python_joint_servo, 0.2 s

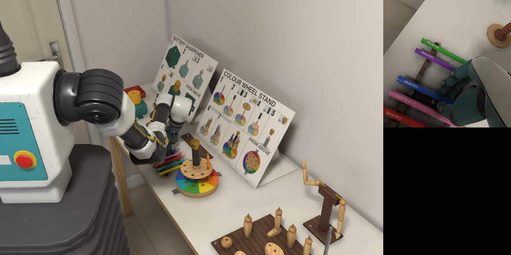R joints 28 10 64 28 -82 -29, 499 -252 819, -37 5 -93, 83 47 -30, 7, tips 15 35 124, 24 58 125, 7 57 125, -10 41 64, -21 40 57. Torso joints 451. Base. Camera -733 -423 1746, 83 5 -55, 2 -100 -5
arm.servo_j([0.489, 0.168, 1.117, 0.492, -1.424, -0.500])
arm.gripper.move(0.007)
arm.move_thumb(0.015, 0.035, 0.124)
arm.move_index(0.024, 0.058, 0.125)
arm.move_middle(0.007, 0.057, 0.125)
arm.move_ring(-0.010, 0.041, 0.064)
arm.move_little(-0.021, 0.040, 0.057)
torso.move(0.451)
base.move(0.000, 0.000, 0.000)

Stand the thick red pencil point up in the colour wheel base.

arm.servo_j([0.471, 0.177, 1.153, 0.512, -1.421, -0.499])
arm.gripper.move(0.004)
arm.move_thumb(0.015, 0.037, 0.123)
arm.move_index(0.024, 0.057, 0.125)
arm.move_middle(0.006, 0.056, 0.124)
